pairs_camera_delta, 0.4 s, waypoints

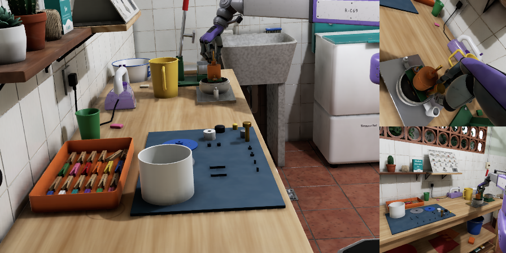R 95 -276 1955, 12 93 35, -88 26 -40, 17, tips 15 31 122, 24 63 123, 6 62 123, -8 31 75, -17 31 66. Base. Camera 513, -6 -95 -32

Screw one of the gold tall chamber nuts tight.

position x=+0 y=+0 z=+0 rotation rx=+2.3 ry=+40.2 rz=+13.4 grip=-15 thumb thumb_x=+1 thumb_y=+16 thumb_z=-5 index index_x=-1 index_y=-7 index_z=-2 middle middle_x=+0 middle_y=-7 middle_z=-2 ring ring_x=+0 ring_y=-2 ring_z=-6 little little_x=+1 little_y=-1 little_z=-7 | base forward=+0 left=+0 turn_left=+0.0
